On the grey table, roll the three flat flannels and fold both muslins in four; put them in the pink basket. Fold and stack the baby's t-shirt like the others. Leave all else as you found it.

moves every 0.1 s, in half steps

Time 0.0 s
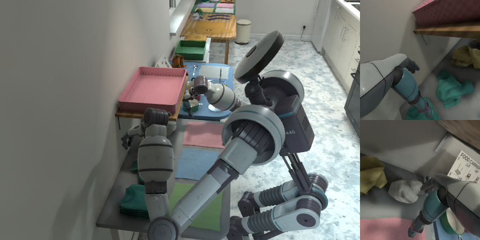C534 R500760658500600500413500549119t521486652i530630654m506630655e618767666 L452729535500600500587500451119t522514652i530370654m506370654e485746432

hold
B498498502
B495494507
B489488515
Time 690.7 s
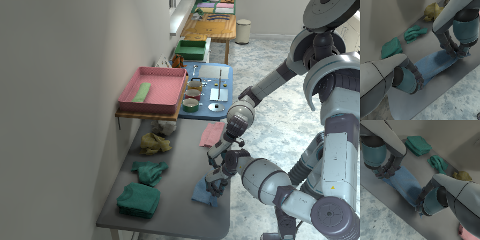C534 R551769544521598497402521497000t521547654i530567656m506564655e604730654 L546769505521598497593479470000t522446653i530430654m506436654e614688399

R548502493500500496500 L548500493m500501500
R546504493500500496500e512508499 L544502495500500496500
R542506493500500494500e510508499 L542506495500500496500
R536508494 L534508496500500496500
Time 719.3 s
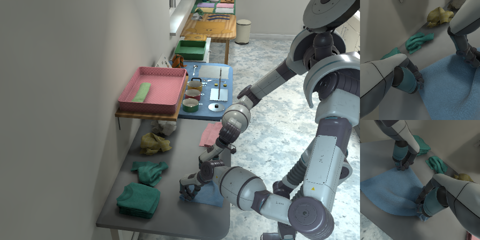C534 R538778545514599498401514496005t521545653i530571655m505571654e602728655 L513782511505600499591495459000t522445653i530431654m506438654e603701412

Rt500493500i500508499
Ri500501499
hold
Ri500500501
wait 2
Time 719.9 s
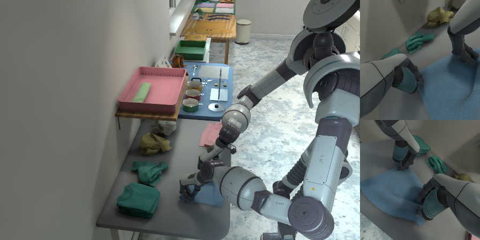C534 R538778545514599498401514496018t521539653i530578655m505577655e602728655 L513782511505600499591495459000t522445653i530431654m506438654e603701412

R500494500500500502500t500499500i500501500m500501500 L500496500
R500490500t500497500i500503500m500503500 L500490500
R500486500500500504500t500497500 L500486500
R500488500 L500484500
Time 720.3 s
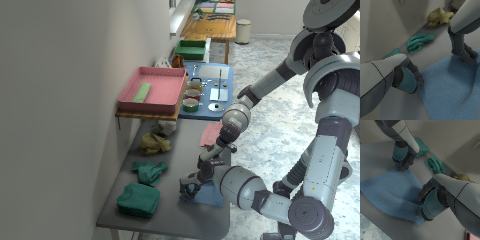C534 R538776545512599498401512496023t521536653i530580655m505580655e602728655 L513780511505600499591495459000t522445653i530431654m506438654e603700411

R502488500502500502500 L504484500
R502488500502500504500t500499500i500501500m500501500 L510484501i499504499
R504488500500500506500t500495500i500504500m500505500 L522486500500496502500t500501500i500499500m500496501
R506490502500500506500 L532484500500494504500t500514501i500491500m500492499
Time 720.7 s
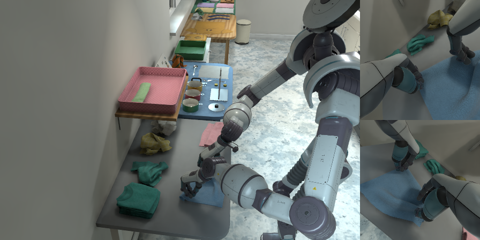C534 R539774546509600499400509496027t521534653i530582655m505582655e602728655 L515777511504600499592496460000t522445653i530430654m506437654e604699410

R508490501500500506500 L542484499500494506500t500524501i500487500m499475503
R508490501501500508500 L546482499500494506500i500486501m500482501
R508492501501500508500 L550484499500492506500m500488500
R508494501503500508500 L548484499500492506500e529486480
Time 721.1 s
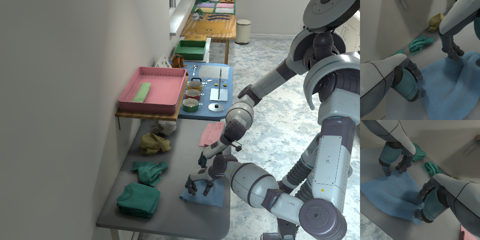C534 R540772546504600499400504497033t521531653i530584655m505585655e604728656 L524774511500600500594500465032t522468654i530416655m505416655e610697406

R508494501502500506500 L548488499500492506500
R510494501502500506500 L548492499500494506500
R514498501500500506500 L548498497
R518502499500500506500e506502506 L544502495500498502500
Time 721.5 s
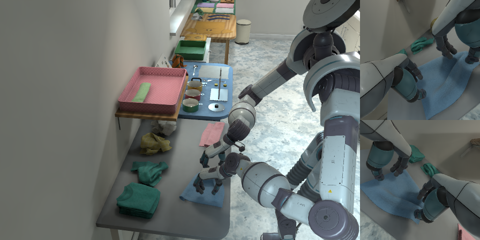C534 R542771546500600500400500497033t521531653i530585655m505585655e605729657 L533772510496600500595504469034t522469654i530415655m505414654e616695403

R520504499500500506500 L544508495
R520504499 L544512495
R520506499500500504500 L542512495500500502500
R518506499500500504500 L538512493
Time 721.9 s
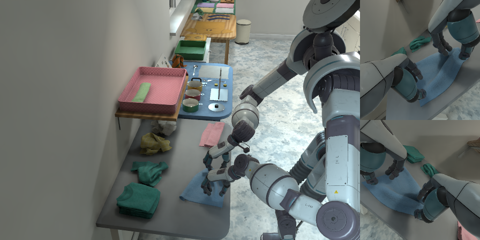C534 R546772546496600500400496497033t521531653i530585655m505585655e607730658 L542774509495600500595505469034t522469654i530415655m505414654e621693400

R514504499 L526508496
R506502500502500502500
hold
R500502500500500500500
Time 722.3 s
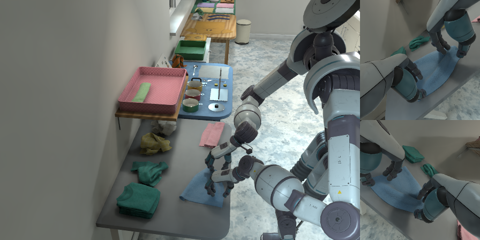C534 R547772546495600501400495497033t521531653i530585655m505585655e608730658 L545774509494600500595505469034t522469654i530415655m505414654e623693399

R498500500t500499500i500501500m501501500
R494500500500500502500t500496500i500505500m501504500 L502502498
R490498499500498504500t500494500i500506500m500506500 L504504496
R486500499500498504500 L505504492
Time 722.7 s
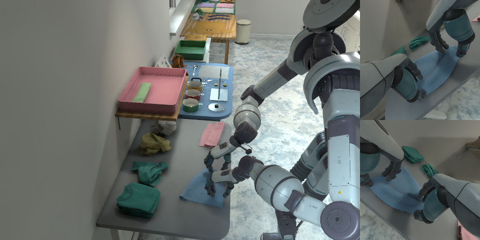C534 R546772546493600501400493496041t521528653i530589655m506589655e608730658 L545775508495600500595505469034t522469654i530415655m505414654e624692399

R484500499500498504500 L503504492
R484500499502498506500 L504504494
R486500501502498506500 L504504494
R486500501500496504500e490492505 L505504492
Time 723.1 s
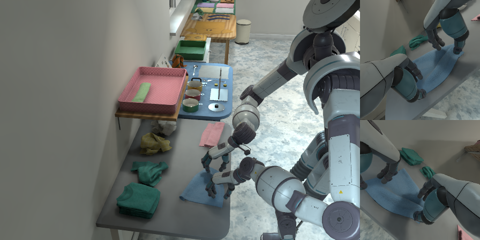C534 R543772546490599502401490495045t521525653i530591655m506591655e607730658 L546776507495600500595505469034t522469654i530415655m505414654e624691398

R486502501500496504500e492492507 L503504492
R490508499500498506500e498496502
R498516498
R500520500500500504500
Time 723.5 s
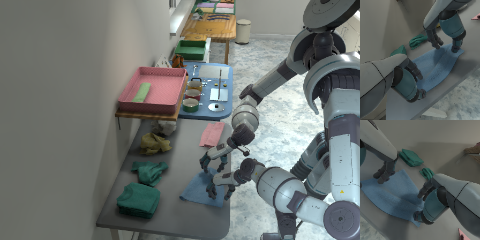C534 R541774546487599502401487493045t521525653i530591655m506591655e606729658 L546776506495600500595505469034t522469654i530415655m505414654e625690398

R500522500
R500518502500500502500
R502516500
R500516500
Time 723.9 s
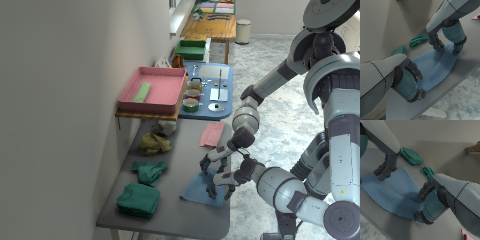C534 R541777546486599502401486493045t521525653i530591655m506591655e608730658 L547776506495600500595505469034t522469654i530415655m505414654e625690398

R500518500
R500516500
R500514500
R500508500
